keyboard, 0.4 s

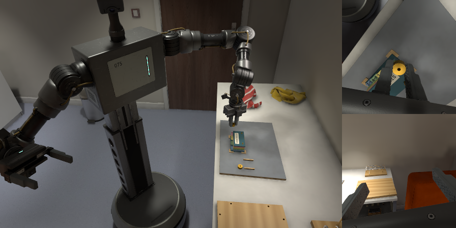R -350 474 413, 93 7 -36, -33 -27 -91, 110. L 284 831 999, 0 100 0, 95 0 32, 21. Base. Camera 1778, -4 60 80, 100 7 0

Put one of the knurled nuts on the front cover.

L> d34 f7 s33 q25 x10
